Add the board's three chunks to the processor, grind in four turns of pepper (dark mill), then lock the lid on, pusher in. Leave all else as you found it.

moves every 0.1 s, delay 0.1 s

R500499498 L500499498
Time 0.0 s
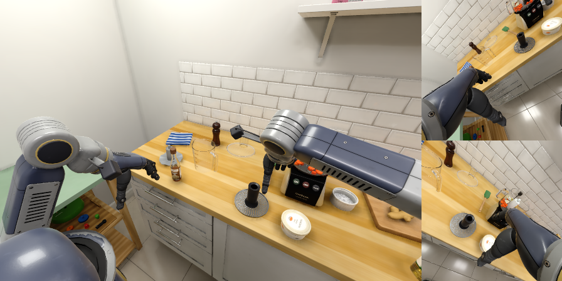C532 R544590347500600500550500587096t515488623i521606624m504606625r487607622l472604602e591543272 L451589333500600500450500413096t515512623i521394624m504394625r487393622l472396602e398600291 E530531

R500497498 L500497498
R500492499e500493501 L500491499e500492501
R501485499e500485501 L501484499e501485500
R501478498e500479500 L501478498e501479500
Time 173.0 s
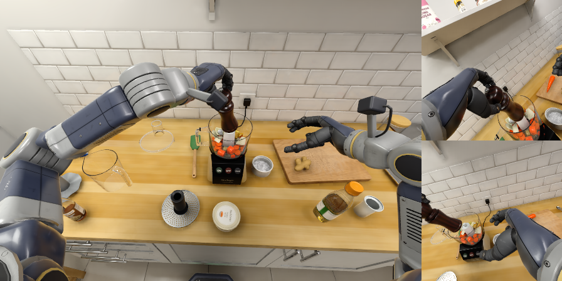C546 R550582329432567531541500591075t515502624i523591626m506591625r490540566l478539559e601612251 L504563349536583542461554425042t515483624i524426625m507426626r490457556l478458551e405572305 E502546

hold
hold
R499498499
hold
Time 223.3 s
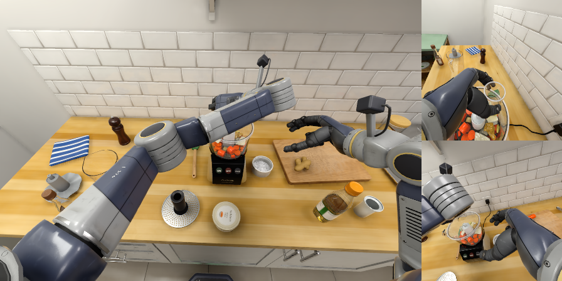C546 R550582329432567531541500591075t515502624i523591626m506591625r490540566l478539559e602612251 L509591377501573568600500497046t514485624i523424625m506423625r490457556l478458551e468572311 E502546

hold
hold
hold
hold
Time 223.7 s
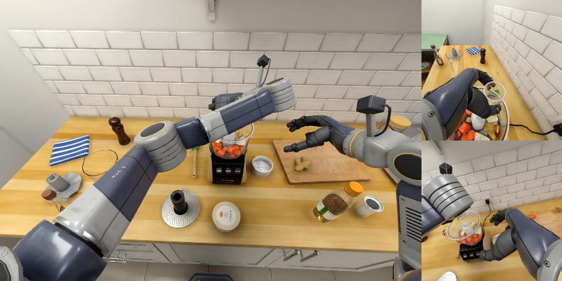C546 R550582329432567531541500591075t515502624i523591626m506591625r490540566l478539559e602612251 L509591377501573568600500497046t514485624i523424625m506423625r490457556l478458551e468572311 E502546

hold
hold
hold
Lt505471494
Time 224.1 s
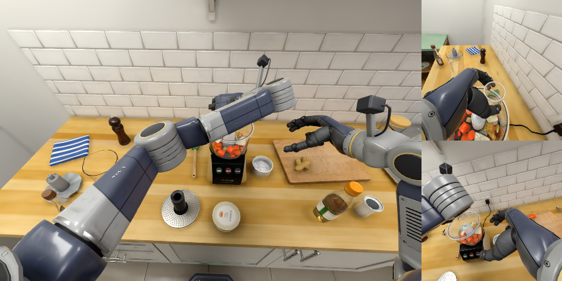C546 R550582329432567531541500591075t515502624i523591626m506591625r490540566l478539559e602612251 L509591377501573568600500497046t514485624i523424625m506423625r490457556l478458551e468572311 E502546

hold
hold
L500500498500499500500
hold
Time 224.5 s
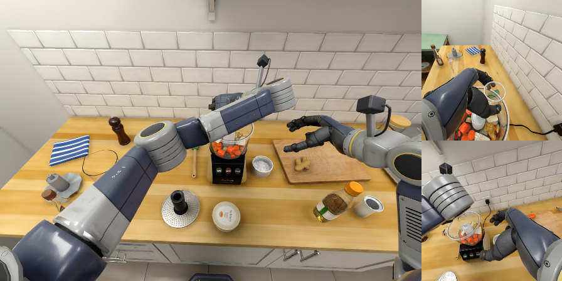C546 R550582329432567531541500591075t515502624i523591626m506591625r490540566l478539559e602612251 L509591377501573568600500497046t515485625i523424625m506423625r490457556l478458551e468572311 E502546

hold
hold
hold
hold
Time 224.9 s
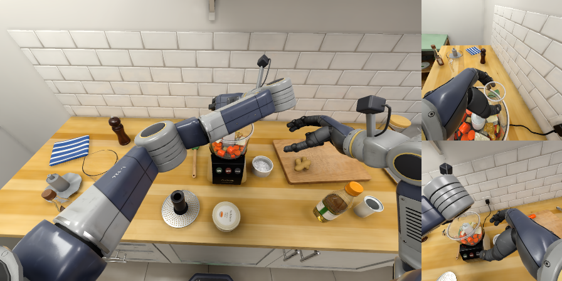C546 R550582329432567531541500591075t515502624i523591626m506591625r490540566l478539559e602612251 L509591377501573568600501498046t515485624i523424625m506423625r490457556l478458551e468572311 E502546

hold
hold
hold
hold
